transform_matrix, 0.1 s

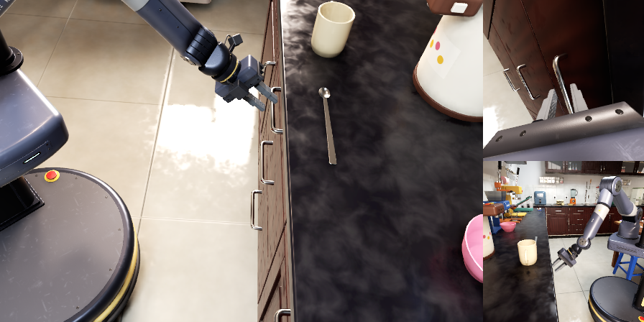R 323 586 736, 52 53 -67, 47 48 74, 29. Camera 759 12 1448, -39 46 -80, 69 72 8
matrix: -0.709 0.471 0.525 0.323 0.705 0.476 0.526 0.586 -0.002 0.743 -0.669 0.736; gripper: 0.029

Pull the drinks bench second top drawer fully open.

matrix: -0.709 0.471 0.525 0.332 0.705 0.475 0.527 0.594 -0.001 0.744 -0.669 0.725
